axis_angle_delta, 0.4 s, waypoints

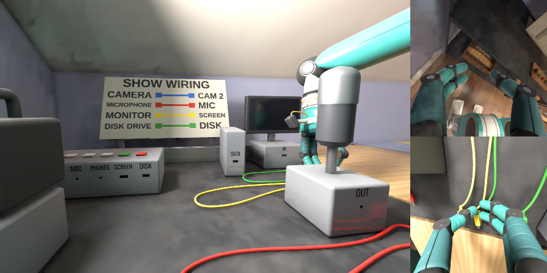R 463 -426 807, -22 3 -97, 97 -8 -23, 2, tips 0 -10 145, 12 10 146, -12 8 145. L 237 236 547, 68 -18 -72, 23 -87 44, 40, tips 0 29 145, 12 -28 146, -12 -28 146. Base. Camera 178 -32 937, 93 -35 -12, -35 -94 0

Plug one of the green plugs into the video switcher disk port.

right position: 0.0 0.0 -0.1; gripper: 0.7; thumb: 0.0 -0.2 0.1; index: 0.0 0.1 0.0; middle: 0.0 0.5 0.2
left position: 0.0 0.0 0.0; gripper: 4.0; thumb: 0.0 0.0 -0.1; index: 0.0 0.0 0.0; middle: 0.0 0.0 0.0
base: 0.0 0.0 0.0
